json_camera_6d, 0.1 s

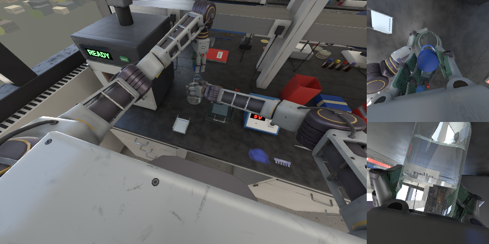R 79 -233 815, -35 -39 85, -92 33 -22, 105. L 83 -311 682, 1 55 83, -29 -80 53, 45. Camera 657, 0 -56 -83
{"right": {"position": [0.079, -0.233, 0.815], "rotation": [0.200, 0.859, 0.470, -0.916, 0.335, -0.221], "gripper": 0.105}, "left": {"position": [0.083, -0.311, 0.682], "rotation": [-0.958, 0.242, -0.153, -0.287, -0.796, 0.533], "gripper": 0.045}}

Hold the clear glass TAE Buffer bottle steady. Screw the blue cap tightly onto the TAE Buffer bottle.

{"right": {"position": [0.079, -0.232, 0.817], "rotation": [0.201, 0.859, 0.470, -0.916, 0.334, -0.220], "gripper": 0.094}, "left": {"position": [0.082, -0.313, 0.685], "rotation": [-0.949, 0.268, -0.168, -0.316, -0.790, 0.525], "gripper": 0.035}}
